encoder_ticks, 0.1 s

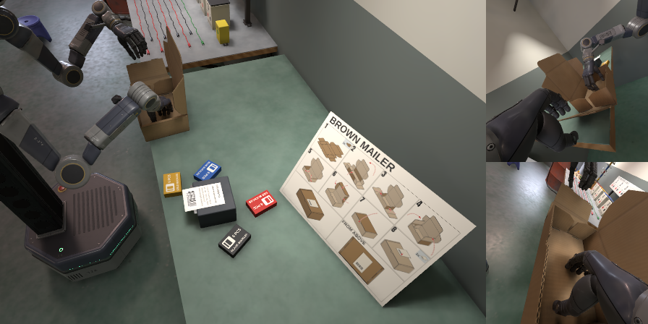R joints 36 44 -58 85 62 -79 -41, 507 -91 17, 1 0 -100, 35 94 0, 68, tips 15 6 125, 21 89 125, 4 89 125, -12 91 122, -28 91 108. L joints 27 28 8 91 70 -106 -65, 483 228 113, 25 -47 -85, -41 74 -53, 41, tips 15 -19 124, 21 -75 125, 4 -75 125, -12 -76 122, -27 -78 109. Torso joints 500. Base. Camera 517 -1041 838, 21 61 -77, 94 -33 0
2453,2549,1389,3017,2757,1143,1581,68,15,6,125,21,89,125,4,89,125,-12,91,122,-28,91,108,2353,2372,2142,3079,2847,840,1312,41,15,-19,124,21,-75,125,4,-75,125,-12,-76,122,-27,-78,109,500,0,0,2048

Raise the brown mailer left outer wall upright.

2449,2548,1382,3006,2748,1142,1581,71,15,5,125,21,90,126,4,90,126,-12,91,122,-28,93,108,2365,2339,2147,3048,2833,862,1246,42,15,-18,125,21,-75,125,4,-75,125,-12,-76,122,-27,-78,109,499,0,0,2048
